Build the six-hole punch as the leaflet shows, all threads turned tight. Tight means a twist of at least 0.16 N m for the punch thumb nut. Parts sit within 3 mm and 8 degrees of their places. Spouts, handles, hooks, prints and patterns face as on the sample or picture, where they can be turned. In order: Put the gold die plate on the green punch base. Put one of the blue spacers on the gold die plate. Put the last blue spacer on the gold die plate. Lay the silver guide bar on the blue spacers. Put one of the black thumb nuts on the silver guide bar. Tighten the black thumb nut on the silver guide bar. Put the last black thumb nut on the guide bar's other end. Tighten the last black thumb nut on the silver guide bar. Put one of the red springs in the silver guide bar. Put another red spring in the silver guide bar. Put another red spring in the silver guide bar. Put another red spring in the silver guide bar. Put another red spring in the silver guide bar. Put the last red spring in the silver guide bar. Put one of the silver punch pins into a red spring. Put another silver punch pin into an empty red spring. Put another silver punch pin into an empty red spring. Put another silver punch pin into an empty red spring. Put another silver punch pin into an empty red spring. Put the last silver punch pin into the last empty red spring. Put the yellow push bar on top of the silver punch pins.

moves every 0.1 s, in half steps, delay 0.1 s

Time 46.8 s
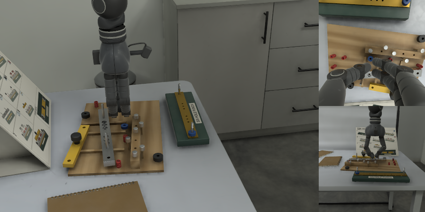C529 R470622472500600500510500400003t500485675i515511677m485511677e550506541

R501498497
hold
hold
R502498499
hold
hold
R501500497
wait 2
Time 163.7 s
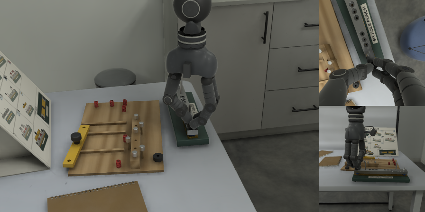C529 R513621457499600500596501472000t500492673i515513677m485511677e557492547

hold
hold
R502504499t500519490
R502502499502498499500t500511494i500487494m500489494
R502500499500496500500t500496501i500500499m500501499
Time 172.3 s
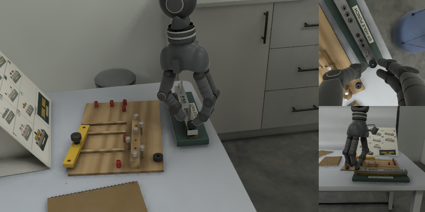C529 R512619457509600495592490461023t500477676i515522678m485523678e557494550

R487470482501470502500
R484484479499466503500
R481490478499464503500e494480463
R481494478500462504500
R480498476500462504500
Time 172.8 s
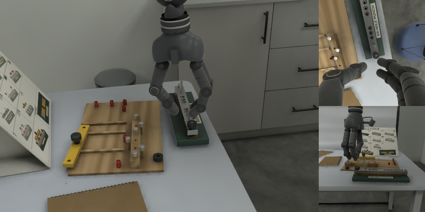C529 R508612453508600497599492487023t500477676i515522678m485523678e557487542

R480504476499462503500
R481504478499462503500
R481504478500464504500
R482504475500464504500
R482506475500462504500
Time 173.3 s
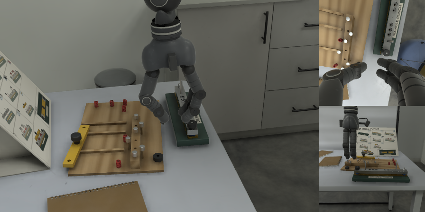C529 R503613447506600499597495522023t500477676i515522678m485523678e555484532

R481506478500462504500
R482508480498462505500e496494467
R483510477497464503500
R484512479499464503500
R485514481500462504500
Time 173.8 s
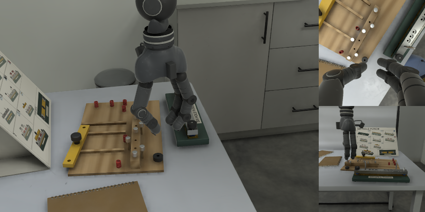C529 R497615441503600500584498554023t500477676i515522678m485523678e554482523

R486522484500464504500
R487528486500466504500
R492530486499476503500
R497528493499488503500
R499520498
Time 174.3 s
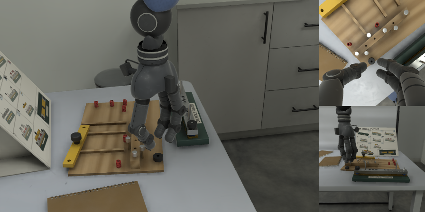C529 R493622437500600501564500577023t500477676i515522678m485523678e552484516

hold
R501498497
hold
hold
R503504497
R504514494
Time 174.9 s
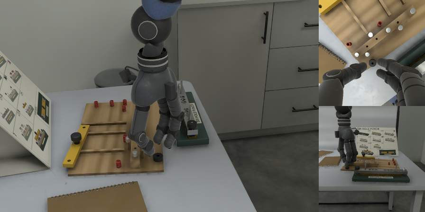C529 R493625437499600500563500578023t500477676i515522678m485523678e551486516

R504520494
R503520497
R501518497
R502516499
R502510499
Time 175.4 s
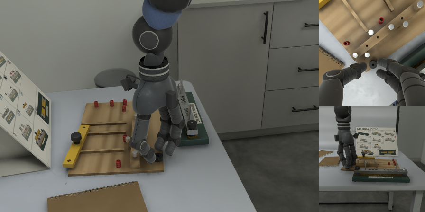C529 R493630437499600500563500578023t500477676i515522678m485523678e549489516

hold
hold
Rt500501500i500499500
R499498498499500498500t500505500i500495500m500496500
hold
R502498499t500505500i500494500m500496500
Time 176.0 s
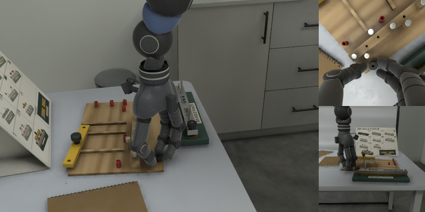C529 R493631437500600500563500578021t500478676i515521678m485522678e549490516

Rt500505500i500494500m500496500
Rt500499500i500499499m500496500
Rt500499500i500500499m500496500
Rm500496500
Rm500496501
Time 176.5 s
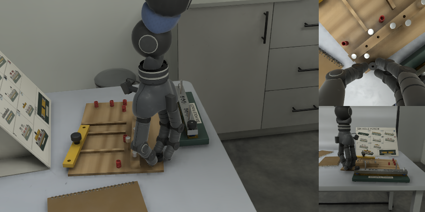C529 R493631437500600500563500578015t500480677i515518678m485516678e549490516

Rt500504498i500497499m500499499
Rt500507497i500495498m500498498
Rt500507498m500498498
Rm500497499
R501490497t500506498i500495499m500496499e501494493
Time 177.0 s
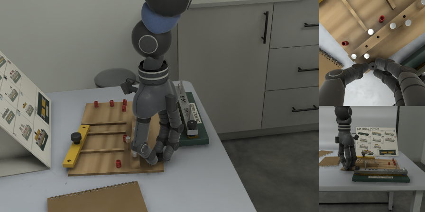C529 R493631437500600500563500578012t500482676i515517678m485515677e549490516

R501478497t500507497i500494498m500495498
R502458504
R504442514i500493498m500495498
R510436537500504500500
R516440565500508500500
